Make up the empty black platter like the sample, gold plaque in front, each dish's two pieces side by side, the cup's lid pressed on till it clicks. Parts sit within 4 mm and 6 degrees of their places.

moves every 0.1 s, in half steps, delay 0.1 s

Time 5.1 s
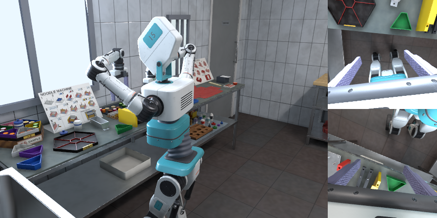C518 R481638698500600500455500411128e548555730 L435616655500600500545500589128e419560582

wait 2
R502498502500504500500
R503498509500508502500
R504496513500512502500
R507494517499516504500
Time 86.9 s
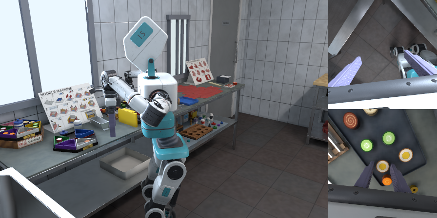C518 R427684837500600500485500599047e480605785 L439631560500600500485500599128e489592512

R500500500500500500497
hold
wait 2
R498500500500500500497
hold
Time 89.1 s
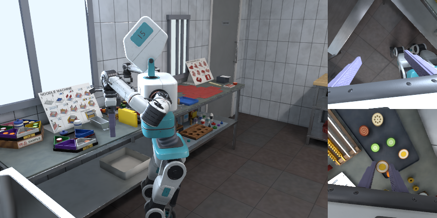C518 R423664827500600502490497599038e486604785 L439631560500600500485500599128e489592512

R463482403504516501500e518504499
R463494401504518501500e508508499
R461498401504518501500
R461500399504516499500
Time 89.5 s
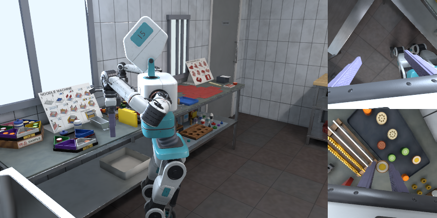C518 R415661806500600507503493600038e488604785 L439631560500600500485500599128e489592512

R464500397504516499500
R463500399502516500500
R463500401502516500500
R463500401504516499500
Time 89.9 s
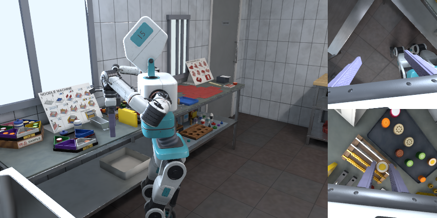C518 R408661784501599511514489598038e481604785 L439631560500600500485500599128e489592512

R463500399504516499500
R461500399504518499500
R463500401504518499500
R463500401504516499500
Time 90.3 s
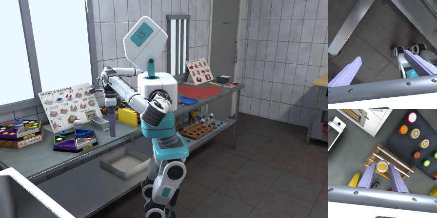C518 R400661762504599515527484595038e464604784 L439631560500600500485500599128e489592512

R463500401504516499500
R465500399504516499500e406500467 Le500500500
R465500401505516497500e403498458
R463498401504518499500e405500450
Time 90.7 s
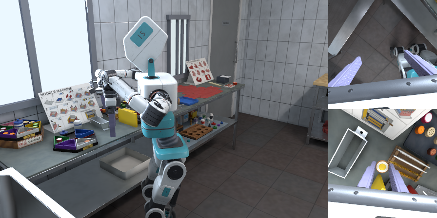C518 R392661740508598519537480591038e443605776 L439631560500600500485500599128e489592512

R463500401504518499500e406500442
R465500399503516496500e413482436 Le500500500
R465500399503516496500e419464426
R463498401504516499500e427454422
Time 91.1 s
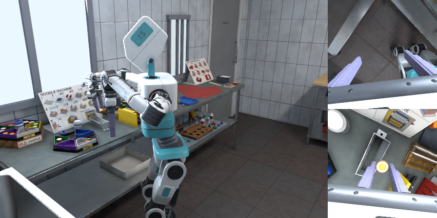C518 R385661718513597521548476584038e424601761 L439631560500600500485500599128e489592512

R463498401504516499500e435452415
R465498401504516499500e440466407
R465500399504516499500e447478402
R465504399502516498500e454482397
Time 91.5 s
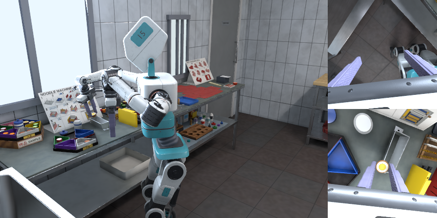C518 R377661696517596523558471576038e410594740 L439631560500600500485500599128e489592512

R465510401503516496500e460494392
R464522405503514496500
R469536412502512498500
R479544440502508500500
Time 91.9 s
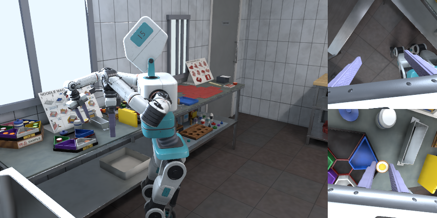C518 R370665675523595523565467569038e403595716 L438631560500600500485500599128e489592512

R490544472500504500500
R495530491500502502500
hold
hold
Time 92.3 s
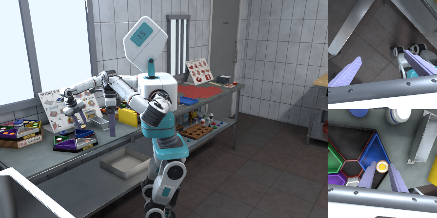C518 R368671671523594523567467567038e402599711 L438631560500600500485500599128e489592512

hold
R500518500
R502538500
R502546500
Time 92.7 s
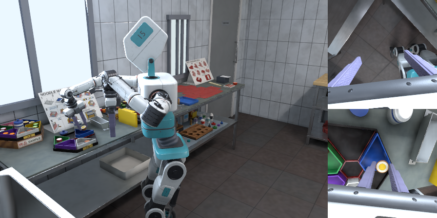C518 R369675671523595523567467567038e402601711 L439631560500600500485500599128e489592512

R500542500
R500528500
R500512500500500500506
hold
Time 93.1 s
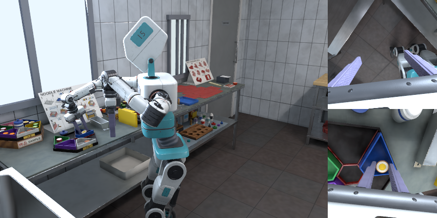C518 R369682671523595523567467567038e402604711 L439631560500600500485500599128e489592512

hold
hold
hold
hold
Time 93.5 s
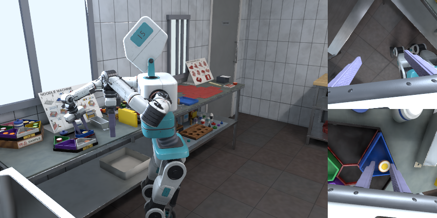C518 R369682671523595523567467567044e402604711 L439631560500600500485500599128e489592512

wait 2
R500478500
R502452502
R507428517498500500500
R516420539498500502472
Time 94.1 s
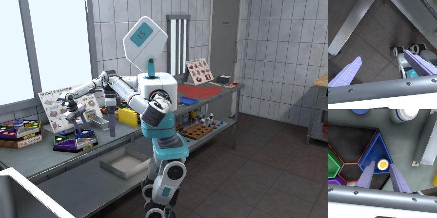C518 R369675671523595523567468567044e402599714 L439631560500600500485500599128e489592512

R528440567498500502500
R536468589498498502500
R541490600498498502500
R542502602496500501500
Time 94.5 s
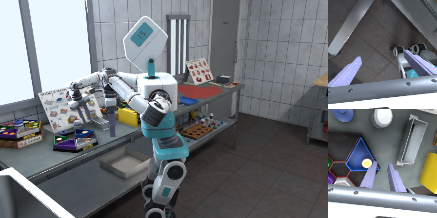C518 R375664687520596521567471568016e408594736 L439631560500600500485500599128e489593512

R545506600496500501500
R545506600498498502500
R545504598498498502500
R545504598497500504500
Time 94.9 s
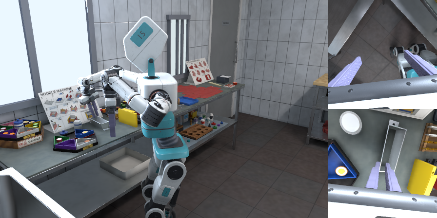C518 R385665709518597518567475570016e422595758 L439631560500600500485500599128e489593512

R547504599497500504500e583508578
R549504599498498502500
R549504597498498502500
R549504597498500502500
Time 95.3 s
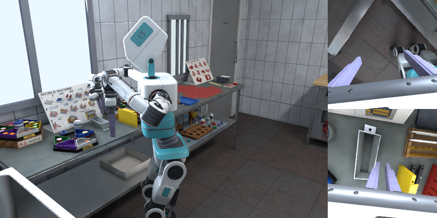C518 R395666731515598515567479571016e441599775 L439631560500600500485500599128e489593512

R550504595498500502500
R550504595497498504500
R552504595497498504500
R554504594498500502500
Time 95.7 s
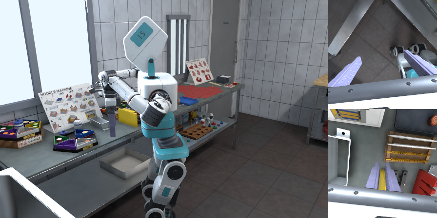C518 R406667752512598513567483572016e465605784 L439631560500600500485500599128e489593512

R554504594498500502500
R554504594498498502500e595532503
R556506594497498504500e586524495
R556506592497500504500e586506491
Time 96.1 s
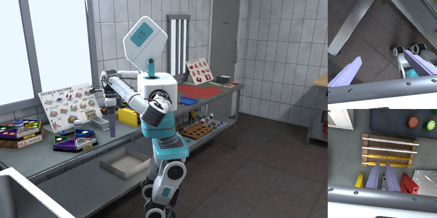C518 R417668773510599510567486573016e486612785 L439631560500600500485500599128e489593512

R556504592497500504500e579492488
R559504590498498502500e571480487
R559504590498498502500
R559502590497498504500
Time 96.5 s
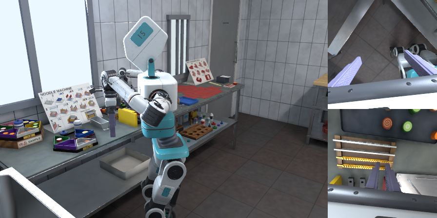C518 R430669793507599507567490574016e501609782 L439631560500600500485500599128e489593512

R559502590497498504500
R561504589497500504500e530504489
R561504589497500504500e524508490
R563506589497498504500e517502493
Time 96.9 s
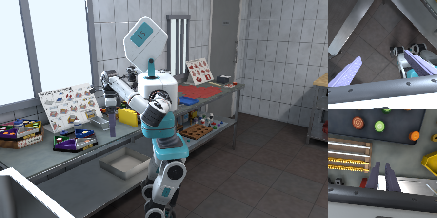C518 R443669813504600504567495574016e509610779 L439631560500600500485500599128e489592512

R563506587497498504500e507502497
R565504587
R563510585500498502500
R560516580498498502500
